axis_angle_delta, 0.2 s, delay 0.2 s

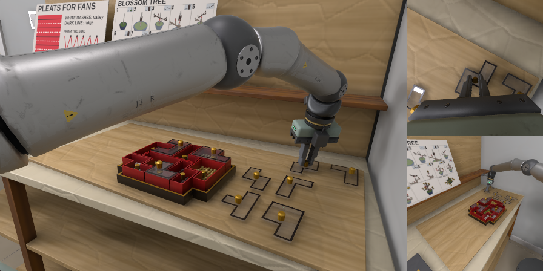R 737 -298 36, 21 11 -97, 46 -89 0, 14. Base. Camera -2 -312 346, 86 38 -33, 41 -91 1

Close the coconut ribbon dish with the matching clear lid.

position: -0.4 0.6 0.6; rotation: -0.01 -0.01 -1.00 2.0; gripper: 0.0
base: 0.0 0.0 0.0
